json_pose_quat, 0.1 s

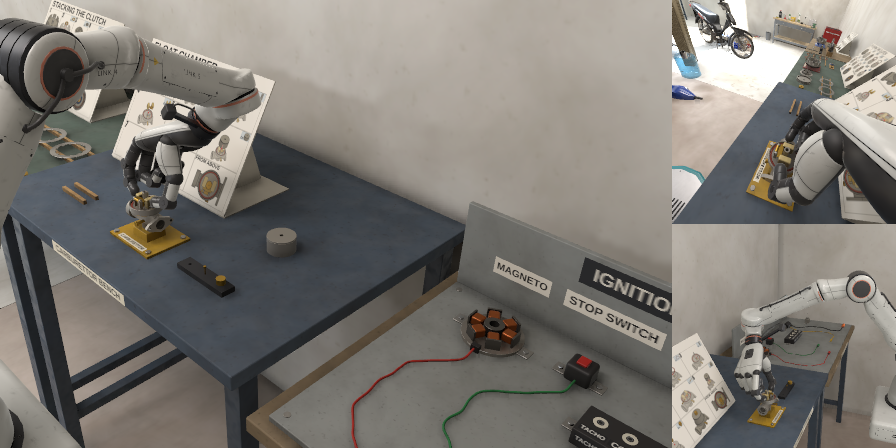R 539 279 80, -39 1 -92, 0 100 1, 29, tips 23 31 154, 23 101 157, 9 62 106, -14 57 94, -31 56 83. Camera -61 -750 717, 64 57 -51, 68 -73 4
{"arm": {"position": [0.539, 0.279, 0.080], "rotation": [0.197, 0.001, -0.980, -0.003], "gripper": 0.029, "thumb": [0.023, 0.031, 0.154], "index": [0.023, 0.101, 0.157], "middle": [0.009, 0.062, 0.106], "ring": [-0.014, 0.057, 0.094], "little": [-0.031, 0.056, 0.083]}}

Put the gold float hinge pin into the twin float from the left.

{"arm": {"position": [0.539, 0.279, 0.083], "gripper": 0.030, "thumb": [0.023, 0.031, 0.155], "index": [0.023, 0.101, 0.156], "ring": [-0.015, 0.057, 0.094], "little": [-0.030, 0.056, 0.084]}}
